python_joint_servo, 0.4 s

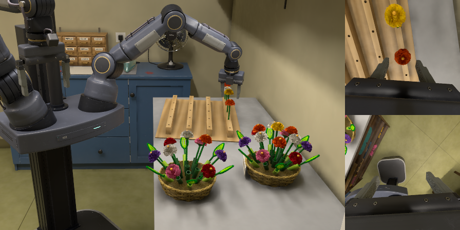R joints 0 6 16 95 -21 86 19, 389 -216 1204, 0 0 -100, 0 -100 0, 110. L joints 31 41 -38 66 4 56 60, 353 686 972, -10 18 -98, 89 46 0, 62. Torso joints 581. Base. Camera 1312 -613 1512, -67 64 -38, 69 73 2
right.servo_j([-0.007, 0.097, 0.276, 1.651, -0.363, 1.503, 0.328])
right.gripper.move(0.110)
left.servo_j([0.546, 0.708, -0.667, 1.149, 0.062, 0.985, 1.042])
left.gripper.move(0.062)
torso.move(0.581)
base.move(0.000, 0.000, 0.000)

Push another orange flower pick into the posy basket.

left.servo_j([0.599, 0.783, -0.642, 1.157, 0.088, 0.881, 1.023])
